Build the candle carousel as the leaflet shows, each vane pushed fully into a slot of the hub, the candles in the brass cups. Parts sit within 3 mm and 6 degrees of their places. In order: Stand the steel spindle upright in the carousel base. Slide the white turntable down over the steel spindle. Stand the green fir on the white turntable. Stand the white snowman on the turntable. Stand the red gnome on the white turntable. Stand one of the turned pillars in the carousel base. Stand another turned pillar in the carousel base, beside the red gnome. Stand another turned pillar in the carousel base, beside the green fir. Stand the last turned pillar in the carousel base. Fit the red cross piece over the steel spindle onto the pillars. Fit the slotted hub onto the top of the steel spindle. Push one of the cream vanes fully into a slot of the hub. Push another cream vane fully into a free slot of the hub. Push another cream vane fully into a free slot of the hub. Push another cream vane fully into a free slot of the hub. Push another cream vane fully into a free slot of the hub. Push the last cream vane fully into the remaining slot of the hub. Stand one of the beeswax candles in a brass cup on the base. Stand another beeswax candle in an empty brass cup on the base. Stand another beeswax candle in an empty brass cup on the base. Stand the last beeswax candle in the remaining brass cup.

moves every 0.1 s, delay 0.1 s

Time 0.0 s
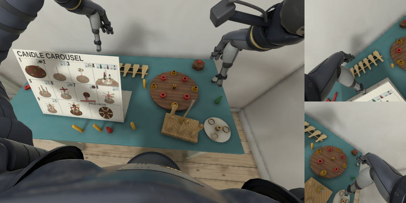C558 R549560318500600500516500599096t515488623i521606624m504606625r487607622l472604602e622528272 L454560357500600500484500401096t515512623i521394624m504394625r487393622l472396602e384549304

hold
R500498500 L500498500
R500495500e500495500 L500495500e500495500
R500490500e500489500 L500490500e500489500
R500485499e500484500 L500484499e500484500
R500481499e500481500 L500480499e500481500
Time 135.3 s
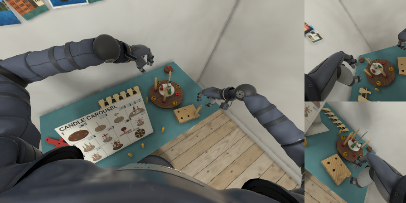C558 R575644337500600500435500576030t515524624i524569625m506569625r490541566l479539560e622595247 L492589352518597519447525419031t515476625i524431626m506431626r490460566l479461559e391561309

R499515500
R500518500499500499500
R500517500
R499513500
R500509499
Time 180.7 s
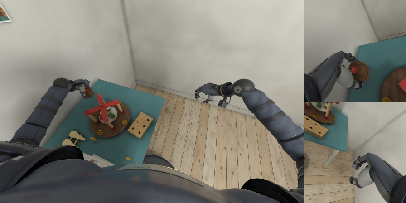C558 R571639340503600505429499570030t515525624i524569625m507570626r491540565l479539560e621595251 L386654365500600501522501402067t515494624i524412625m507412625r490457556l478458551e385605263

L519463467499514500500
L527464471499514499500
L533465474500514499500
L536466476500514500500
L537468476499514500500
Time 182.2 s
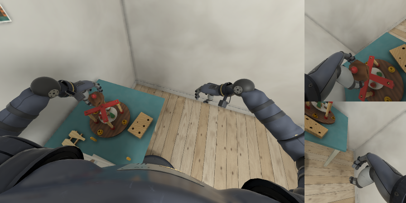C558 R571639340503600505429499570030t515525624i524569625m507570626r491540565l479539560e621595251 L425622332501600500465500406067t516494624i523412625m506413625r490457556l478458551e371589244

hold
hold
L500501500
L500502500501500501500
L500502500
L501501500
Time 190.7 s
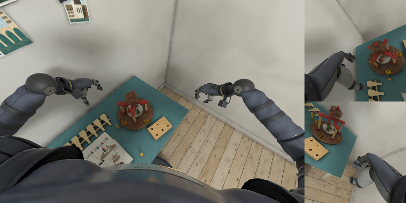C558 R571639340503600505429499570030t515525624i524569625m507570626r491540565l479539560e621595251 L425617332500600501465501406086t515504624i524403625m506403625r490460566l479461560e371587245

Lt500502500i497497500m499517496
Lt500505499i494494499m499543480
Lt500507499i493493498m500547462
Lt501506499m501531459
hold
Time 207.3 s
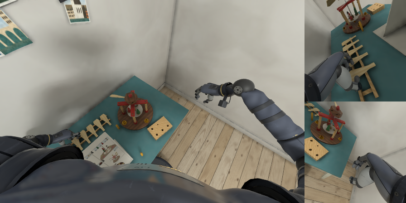C558 R571639340503600505429499570030t515525624i524569625m507570626r491540565l479539560e621595251 L370695293512599490433500426025t516481606i516425608m506457574r490460566l478461560e390610231

hold
L501504500
L501508499
L502513499
L502515499
L501514499
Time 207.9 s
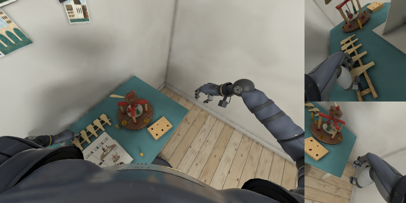C558 R571639340503600505429499570030t515525624i524569625m507570626r491540565l479539560e621595251 L370698293512599489433500426025t516481606i516425608m506457574r490460566l478461560e391611233

L501510499
hold
hold
Lt501496500i501504500
L500500500i501505500
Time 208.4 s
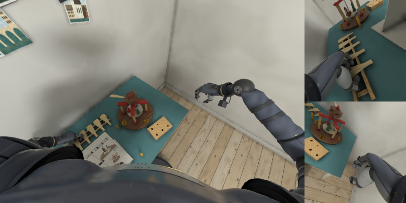C558 R571639340503600505429499570030t515525624i524569625m507570626r491540565l479539560e621595251 L371703292512599489433500426025t516481606i516425608m506457574r490460566l478461560e392613236

Li501505500
Lt500498500i500505500
Li500505500
Lt500497500i500505500
Lt501497500i501505500
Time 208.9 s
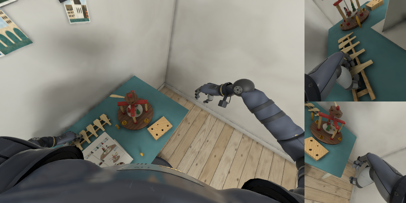C558 R571639340503600505429499570030t515525624i524569625m507570626r491540565l479539560e621595251 L371703292511599489433500426016t517476606i517433608m506457574r490460566l478461560e392613236

Lt500501500i500501500
Lt500500499i500501499m500500499r500499499l501500499
Lt500499499m500500498r500499498l501500498
Lt500497499i500502499m500500497r500500497l500500497
L500497500r500500498
L500494500
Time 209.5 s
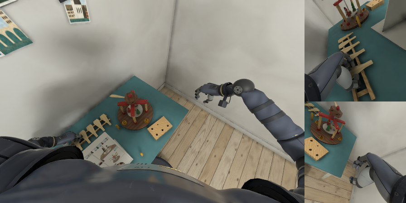C558 R571639340503600505429499570030t515525624i524569625m507570626r491540565l479539560e621595251 L371703292512599489433500426014t517475606i517435608m506457571r490460564l479461557e392613236

L500489500
L500487500
L500489500
L500492500
L500495500
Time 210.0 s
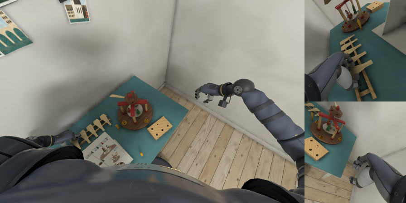C558 R571639340503600505429499570030t515525624i524569625m507570626r491540565l479539560e621595251 L371697292511599489433500426014t517475606i517434608m506457571r490460563l478461557e391611232

hold
hold
hold
L499495500
L498488501499501501500
L497478502499502502500
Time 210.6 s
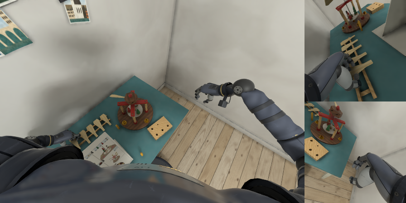C558 R571639340503600505429499570030t515525624i524569625m507570626r491540565l479539560e621595251 L371696292512599489433500426014t517475606i517434608m506457571r490460563l478461557e391611231

L497468503499502503500
L498458506498503504500
L501452510497504504500
L505450515497504504500
L510452518498504504500
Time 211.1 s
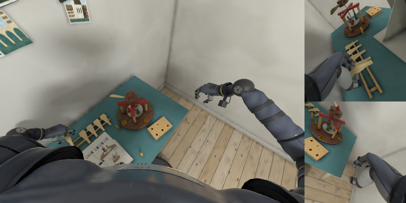C558 R571639340503600505429499570030t515525624i524569625m507570626r491540565l479539560e621595251 L370677295504599486429493430014t517475606i517434608m506457571r490460563l478461557e385603224

L516456523498504504500
L522460527498504504500
L527466531498504504500
L531472534498503504500e486489526
L534478535498503503500
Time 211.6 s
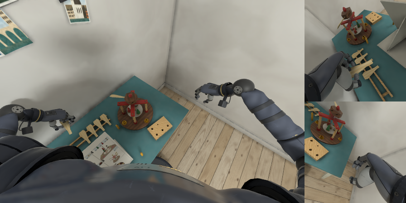C558 R571639340503600505429499570030t515525624i524569625m507570626r491540565l479539560e621595251 L379653308494598482425484436014t517475606i517434608m506457571r490460563l478461557e378596228

L536484536498503503500
L538488536499502502500
L539491537500502502500
L540494537500502502500
L539495537499502502500
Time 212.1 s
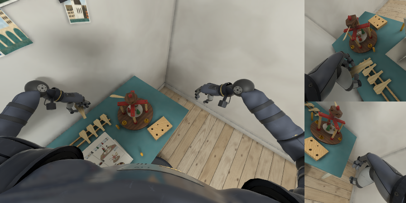C558 R571639340503600505429499570030t515525624i524569625m507570626r491540565l479539560e621595251 L399645328488597479423477440014t517475606i517434608m506457571r490460563l478461557e373592248

L539495537499502502500
L540494537500502502500
L541494536500502501500e529518544
L540494536500502502500e532516544
L540495536500502502500
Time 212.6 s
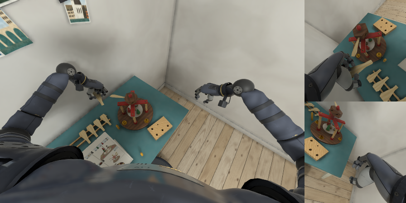C558 R571639340504600505429499570030t515525624i524569625m507570626r491540565l479539560e621595251 L420642348483596477422472444014t517475606i517434608m506457571r490460563l478461557e383598273

L540496536499502503500
L540499537498503504500
L539503537498505506500
L537510534497508509500
L534516530496509511500
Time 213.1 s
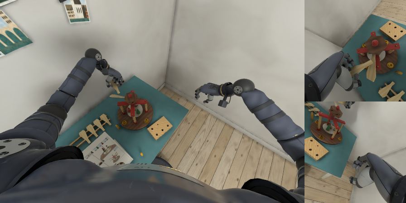C558 R571638340504600505429499570030t515525624i524569625m507570626r491540565l479539560e621595251 L442641368474593475421464450014t517475606i517434608m506457571r490460563l478461557e404600298

L526517523496509510500
L517516514496508509500
L510512502498505506500
L507508494500503503500
L505504489
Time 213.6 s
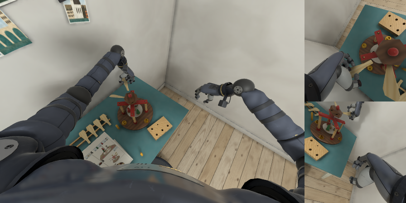C558 R571639340503600505429499570030t515525624i524569625m507570626r491540565l479539560e620595250 L453649378455585473423447465014t517475606i517434608m506457571r490460563l478461557e424594313

L504502489
L502501493
hold
hold
hold
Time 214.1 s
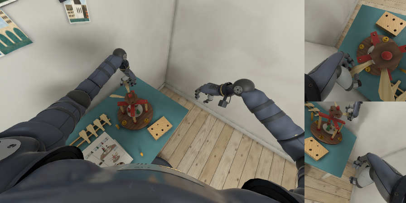C558 R571639340503600505429499570030t515525624i524569625m507570626r491540565l479539560e621595251 L455650374454585474423447465014t517475606i517434608m506457571r490460563l478461557e423597311

L500499500
L500498500500500499500
L501498499
L501500498
L501501497
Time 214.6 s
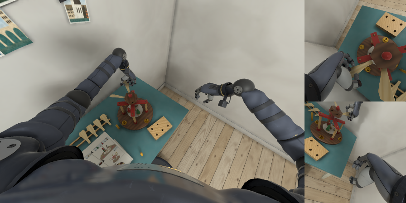C558 R571639340503600505429499570030t515525624i524569625m507570626r491540565l479539560e621595251 L456649374455585474422448465014t517475606i517434608m506457571r490460563l478461557e423597310

L501500496
L501500496
L501500496
hold
L500500499
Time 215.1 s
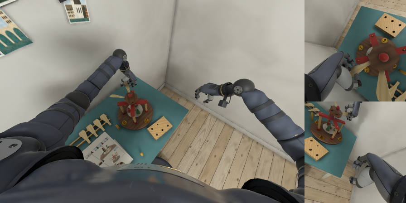C558 R571639340503600505429499570030t515525624i524569625m507570626r491540565l479539560e621595251 L456650372455585474422448465014t517475606i517434608m506457571r490460563l478461557e422598309

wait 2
L501500496
L502501492
L503501491500499500500
L503501492
L502501495
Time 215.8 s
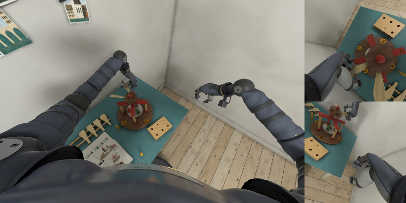C558 R571639340503600505429499570030t515525624i524569625m507570626r491540565l479539560e621595251 L457650369455585474422448465014t517475606i517434608m506457571r490460563l478461557e421600308

L501500498
hold
hold
Lt499500500
L500500500t499500500i500501500
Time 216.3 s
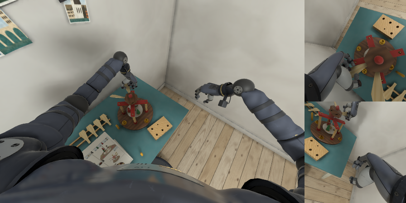C558 R571639340503600505429499570030t515525624i524569625m507570626r491540565l479539560e621595251 L458650368455585473422448465014t517475606i517434608m506457571r490460563l478461557e421600307

Lt500501500i500499500
Lt500502500i499497500
Lt500504500i499496500
Lt500506500i499492500m500500501r500500501l500500501
Lt500504500m500500502r500500502l500500502
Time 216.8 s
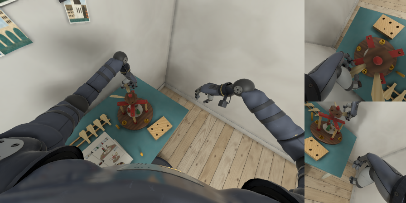C558 R571639340503600505429499570030t515525624i524569625m507570626r491540565l479539560e621595251 L458650368455585473422448465018t517477607i517432608m506457571r490460563l478461557e421600307

Lm500500503
Lr500500502
Ll501500501
hold
hold
L502495501
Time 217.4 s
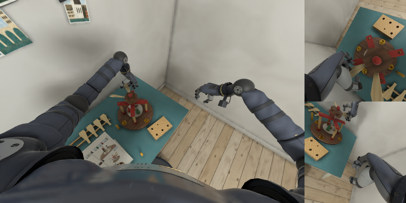C558 R571639340503600505429499570030t515525624i524569625m507570626r491540565l479539560e621595251 L458650368455585473422448465025t517481607i516425608m506457574r490460566l479461559e421600307

L505490503
L507484504
L505482502500500499500
L495484495
L483490486500498499500
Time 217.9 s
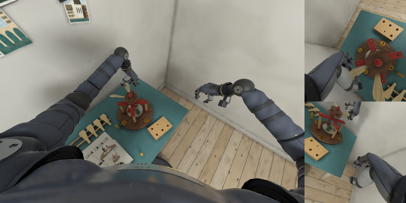C558 R571639340503600505429499570030t515525624i524569625m507570626r491540565l479539560e621595251 L460644369455585474422448465025t517481607i516425608m506457574r490460566l479461559e422598309

L471493476501497497500
L463493470502497496500
L459493467501497497500
L458493466501497497500
L458493466501497496500
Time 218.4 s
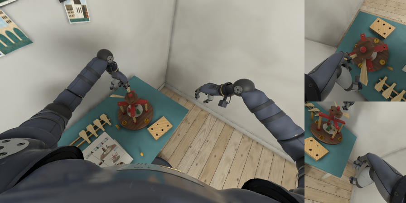C558 R571638340503600505429499570030t515525624i524569625m507570626r491540565l479539560e621595251 L445640357461588474421453460025t517481607i516425608m506457574r490460566l479461559e404601296

L457494466501497496500
L456497466501495495500
L456499466502494494500
L458501468503494493500
L460504470503495493500e475483448
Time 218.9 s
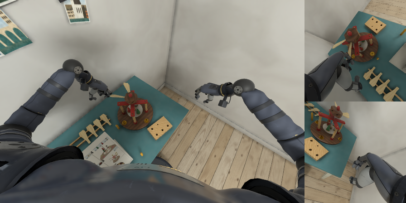C558 R571639340503600505429499570030t515525624i524569625m507570626r491540565l479539560e621595251 L421637338471592475421462452025t517481607i516425608m506457574r490460566l479461559e379594271

L462513470503494493500e488496447
L463522470503493493500e498505447
L465532473503494493500
L470540476502494494500
L474545479502494494500
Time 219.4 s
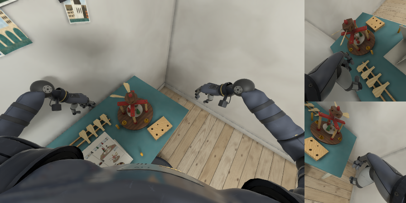C558 R571639340503600505429499570030t515525624i524569625m507570626r491540565l479539560e621595251 L401646322487597479423477441025t517481607i516425608m506457574r490460566l479461559e374592243

L478547481503495495500
L479547482503495495500
L479547482503495494500
L479547482503495495500
L480546483503495495500
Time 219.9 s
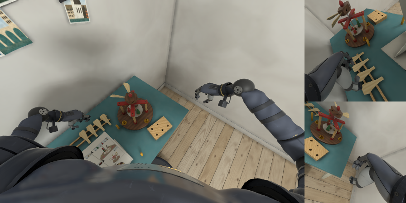C558 R571639340503600505429499570030t515525624i524569625m507570626r491540565l479539560e621595251 L389672312501599484427490432025t517481607i516425608m506457574r490460566l479461559e382602231

L482542485502496495500
L485535487502497496500
L489525491502497497500
L493515494
L497507497
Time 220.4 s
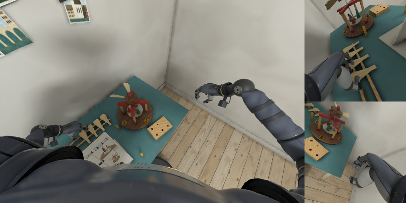C558 R571639340503600505429499570030t515525624i524569625m507570626r491540565l479539560e621595251 L381693305511599488432499427025t517481607i516425608m506457574r490460566l479461559e389609233

L500502499500500500500
L500500499
hold
L500500500
L500503500
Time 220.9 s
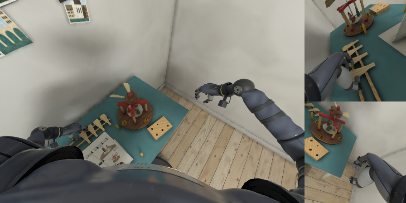C558 R571639340503600505429499570030t515525624i524569625m507570626r491540565l479539560e621595251 L380694304511599489432500426025t517481607i516425608m506457574r490460566l479461559e389610234

L501507499
L502512499
L502516499
L501515499
L501512499
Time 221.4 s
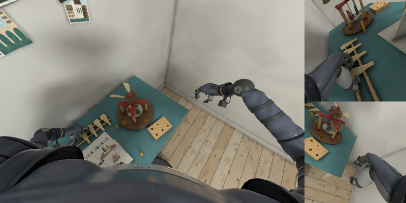C558 R571639340503600505429499570030t515525624i524569625m507570626r491540565l479539560e621595251 L380699303512599489432500426025t517481607i516425608m506457574r490460566l479461559e391612236

L501507499
hold
hold
Lt500495500i501506500
hold
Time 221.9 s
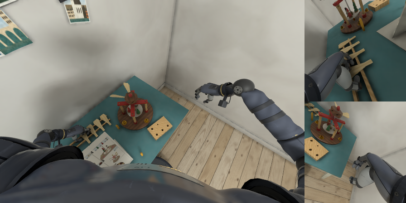C558 R571639340503600505429499570030t515525624i524569625m507570626r491540565l479539560e621595251 L381703303511599489432499426025t517481607i516425608m506457574r490460566l479461559e392613238

hold
Li500506500
Lt500499500i500505500
Lt501498500i501506500
Lt500501499i500501499
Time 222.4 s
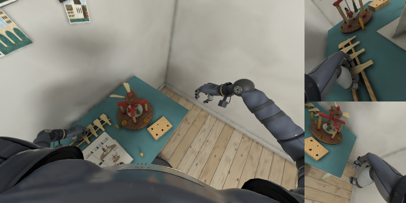C558 R571639340503600505429499570030t515525624i524569625m507570626r491540565l479539560e621595251 L381703303511599489432499426015t517476607i517435609m506457574r490460566l479461559e392613238

Lt500500499i500501499m500500499r500500499l500500499
Lt500498499i500502499m500500498r500500498l500500498
Lm500500497r500500497
L500499500
L500496500t500499500l500499499
L500492500
L500489500
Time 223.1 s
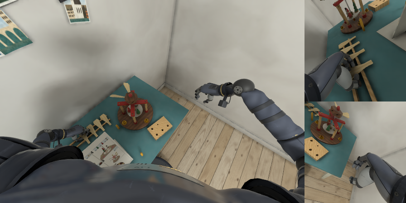C558 R571639340503600505429499570030t515525624i524569625m507570626r491540565l479539560e621595251 L381702303511599489432499426014t517475606i517435608m506457571r490460563l479461557e392613238

L500488500
L500489500
L500493499
L500497500
hold
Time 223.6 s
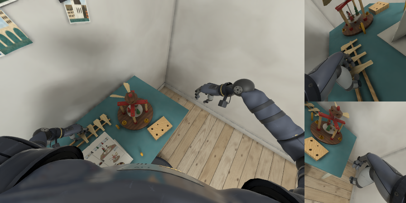C558 R571639340503600505429499570030t515525624i524569625m507570626r491540565l479539560e621595251 L381697303511599489432499426014t517475607i517435608m506457571r490460563l479460557e390611234

hold
hold
L500495502500501501500
L501489506500503501500
L502481511500505502500
L503472516501507503500
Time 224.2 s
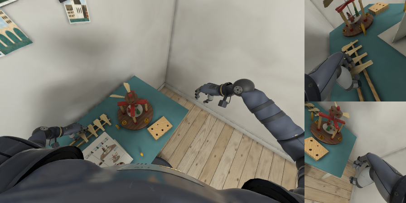C558 R571639340503600505429499570030t515525624i524569625m507570626r491540565l479539560e621595251 L381694304510599489431499428014t517475607i517435608m506457571r490460563l479460557e389610234

L504463520501510504500
L504457524501512505500
L505455526500512505500
L505454527500512505500
L506454527501513505500
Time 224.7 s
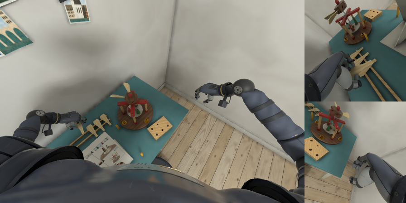C558 R571639340503600505429499570030t515525624i524569625m507570626r491540565l479539560e621595251 L382674316500599489419493442014t517475607i517435608m506457571r490460563l479460557e382603238

L507455527501513505500
L511457528500513505500
L515459529500513505500
L520462531501513505500
L525465532501513505500
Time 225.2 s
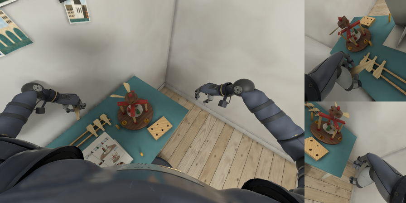C558 R571639340503600505429499570030t515525624i524569625m507570626r491540565l479539560e621595251 L387650331487599492408485463014t517475607i517435608m506457571r490460563l479460557e374593252

L530470532501513505500
L533474532501512504500
L537479532501511504500
L540484532501511504500
L542488531501511504500
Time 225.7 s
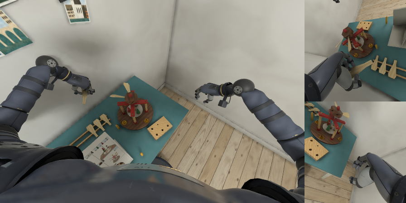C558 R571639340504600505429499570030t515525624i524569625m507570626r491540565l479539560e621595251 L404634349476597497404476486014t517475607i517435608m506457571r490460563l479460557e378590274

L544491529501511504500
L546494527501511504500
L547497525501511504500
L549501523501511505500
L550504520501511505500
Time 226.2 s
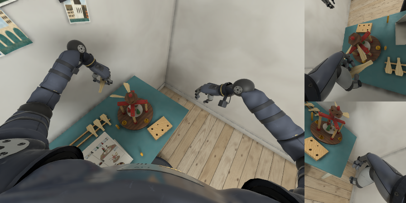C558 R571639340503600505429499570030t515525624i524569625m507570626r491540565l479539560e621595251 L427630364468595504405468506014t517475607i517435608m506457571r490460563l479460557e395593296

L550508517501512505500
L550511513502513505500
L550514510502513505500
L550517507501513505500
L550519504501513505500
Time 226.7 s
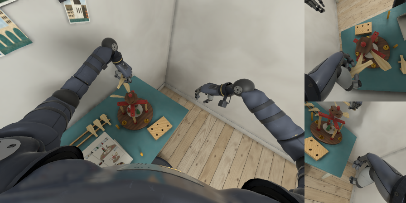C558 R571639340503600505429499570030t515525624i524569625m507570626r491540565l479539560e621595251 L455635374461591514413458526014t517475607i517435608m506457571r490460563l479460557e416594310

L548521502501513505500
L543521501501512504500
L537518500501510504500
L526514496501507503500
L514511492501505502500
